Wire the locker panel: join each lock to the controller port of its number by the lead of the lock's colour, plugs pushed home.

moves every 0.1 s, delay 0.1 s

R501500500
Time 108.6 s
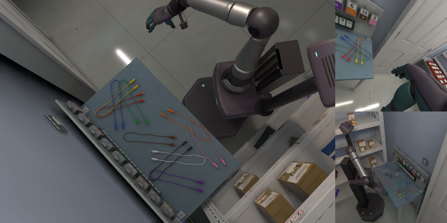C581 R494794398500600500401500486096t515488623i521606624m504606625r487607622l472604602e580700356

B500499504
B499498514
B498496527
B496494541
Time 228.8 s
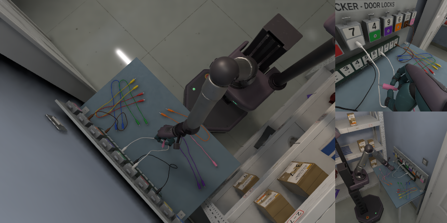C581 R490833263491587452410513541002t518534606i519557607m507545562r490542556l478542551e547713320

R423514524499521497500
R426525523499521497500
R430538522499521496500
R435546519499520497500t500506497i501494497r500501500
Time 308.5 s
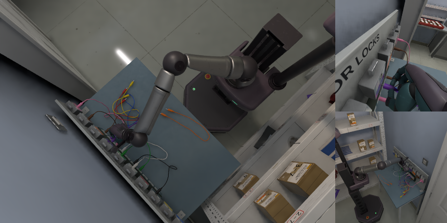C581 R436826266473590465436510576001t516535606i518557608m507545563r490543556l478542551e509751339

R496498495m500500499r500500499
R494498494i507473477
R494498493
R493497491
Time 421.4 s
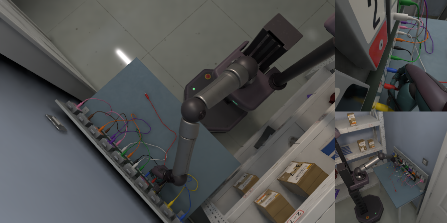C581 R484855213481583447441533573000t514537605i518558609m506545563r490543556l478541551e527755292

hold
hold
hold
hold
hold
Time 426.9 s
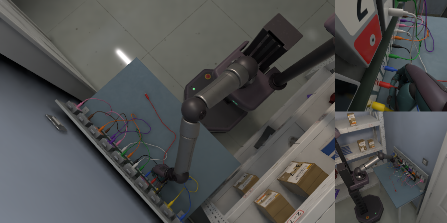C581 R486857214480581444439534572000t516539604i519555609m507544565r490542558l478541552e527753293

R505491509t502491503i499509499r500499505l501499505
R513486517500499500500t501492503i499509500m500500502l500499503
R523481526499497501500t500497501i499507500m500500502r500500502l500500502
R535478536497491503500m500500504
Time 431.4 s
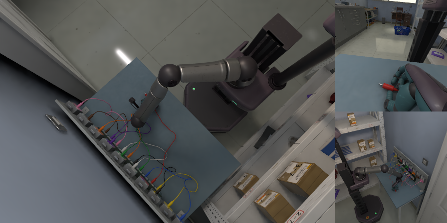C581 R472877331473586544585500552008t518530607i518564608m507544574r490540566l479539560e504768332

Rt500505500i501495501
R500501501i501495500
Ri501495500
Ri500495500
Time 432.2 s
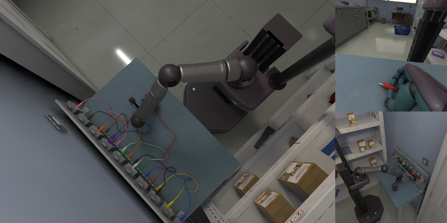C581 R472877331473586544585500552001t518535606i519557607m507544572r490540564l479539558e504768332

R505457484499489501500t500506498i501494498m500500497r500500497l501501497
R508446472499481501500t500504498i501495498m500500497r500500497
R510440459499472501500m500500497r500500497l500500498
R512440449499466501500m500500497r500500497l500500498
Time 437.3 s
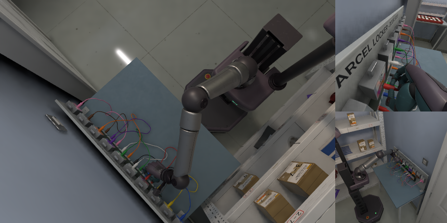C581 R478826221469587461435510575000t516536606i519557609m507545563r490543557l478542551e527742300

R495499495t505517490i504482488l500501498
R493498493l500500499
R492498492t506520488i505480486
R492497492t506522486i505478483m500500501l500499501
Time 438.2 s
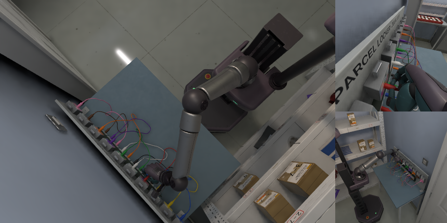C581 R477826219469587462435510576000t515537605i518558609m507546563r490543556l478542550e527745299

hold
R495499496t505521486i505477484
R498499500t502508496i502491496m500501500
R502499505t500499500i500501500m500501500
R504497507t500497500i499503500
R507494509500500500500t501495502i499505500
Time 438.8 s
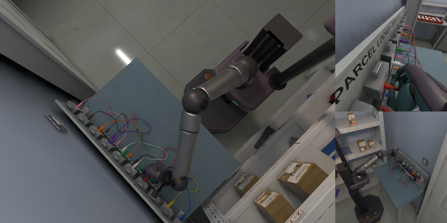C581 R477826219469587461435511575002t514535606i518559609m507546562r490543556l478542550e527743299

R511490513t500484501i498517499m500499505r500498504l501498502
R516485517t499475507i497524505m500499506r500499504l500498505
R521484522500500501500t498483506i497518506m500498508r500498507l500499504
R527483526t499490505i499509504m499499507l500499506
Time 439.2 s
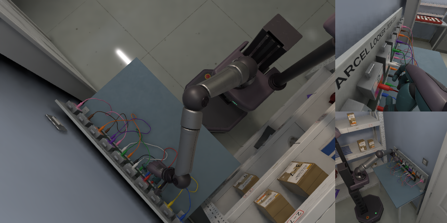C581 R481822224469587461435510575035t514513612i515582613m507544569r490541560l478540554e528738303

R533484531501500502500t501498502i500501501r500500503
R537484536502500502500r500500502l501499504
R540486538503500503500m500500501r500500502
R541488540503500503500m500500501
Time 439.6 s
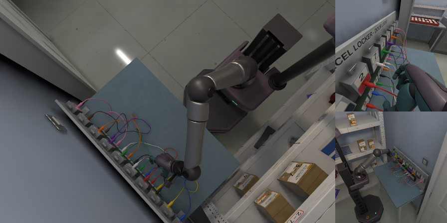C581 R491818233467586462435508575037t515511614i515583614m506544573r490541565l479539559e533728310

R541490540503500503500r500500502
R540491539503500503500r500500501
R537492536503501503500e517480515
R533493532502501503500
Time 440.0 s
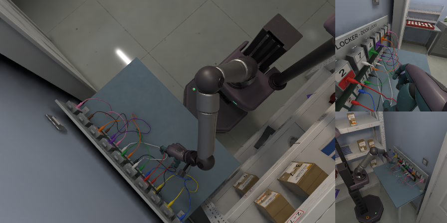C581 R504815245463586465434503575037t515511614i515583614m506544574r490540566l479539560e539720315

R527494526502501503500
R521495521
R514497514
hold
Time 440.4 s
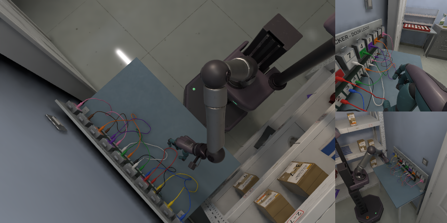C581 R511813252461586466435500576037t515511614i515583614m506544574r490540566l479539560e543716318

hold
hold
hold
hold
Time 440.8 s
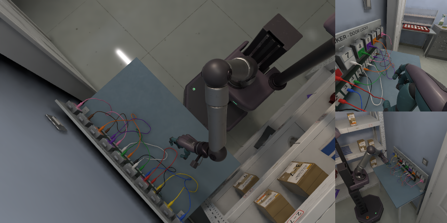C581 R512813253461586467435500576037t515511614i515583614m506544574r490540566l479539560e544716318

hold
hold
hold
hold
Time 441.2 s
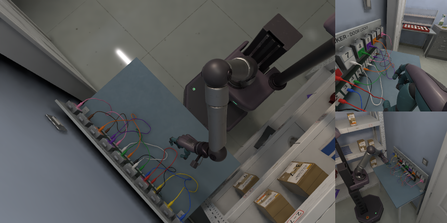C581 R512813253461586467435500576037t515511614i515583614m506544574r490540566l479539560e544716318

hold
hold
hold
hold
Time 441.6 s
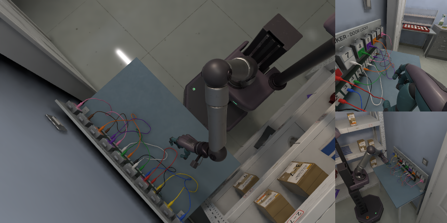C581 R512813253461586467435500576037t515511614i515583614m506544574r490540566l479539560e544716318

done
